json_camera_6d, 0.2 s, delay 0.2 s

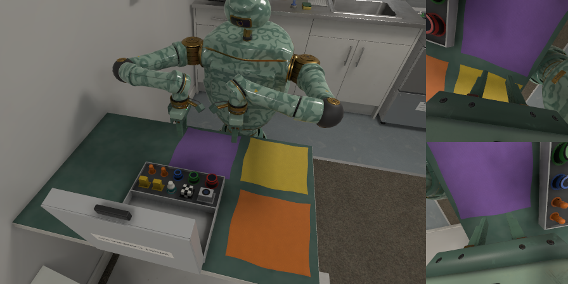R -121 -49 1052, -1 73 69, -22 67 -71, 41. L 83 -26 1020, -1 73 69, 12 -68 72, 40. Base. Camera 798, 1 -73 -69
{"right": {"position": [-0.121, -0.049, 1.052], "rotation": [0.975, 0.161, -0.151, -0.220, 0.666, -0.712], "gripper": 0.041}, "left": {"position": [0.083, -0.026, 1.020], "rotation": [-0.993, -0.088, 0.076, 0.116, -0.682, 0.722], "gripper": 0.040}, "base": [0.000, 0.000, 0.000]}

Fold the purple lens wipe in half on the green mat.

{"right": {"position": [-0.127, -0.057, 1.065], "rotation": [0.975, 0.162, -0.150, -0.221, 0.669, -0.710], "gripper": 0.041}, "left": {"position": [0.065, -0.024, 1.030], "rotation": [-0.974, -0.165, 0.155, 0.226, -0.666, 0.711], "gripper": 0.040}, "base": [0.000, 0.000, 0.000]}
